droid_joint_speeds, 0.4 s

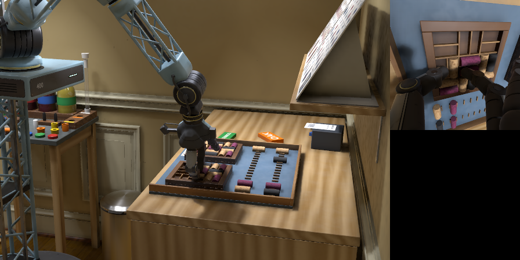R joints 35 56 33 103 -21 32 -88, 707 -42 54, 0 29 -96, -3 96 29, 23, tips 0 -25 176, 30 113 167, 0 22 178, -30 116 164. Torso joints 602. Camera 1169 -1505 616, -30 92 -27, 95 31 1

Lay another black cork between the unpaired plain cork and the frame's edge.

[-0.16, -0.10, 0.01, -0.07, 0.02, 0.07, 0.12, 0.81, 0.000, -0.006, 0.000, 0.000, 0.021, -0.017, 0.000, 0.007, 0.003, 0.000, 0.016, -0.014, 0.000]
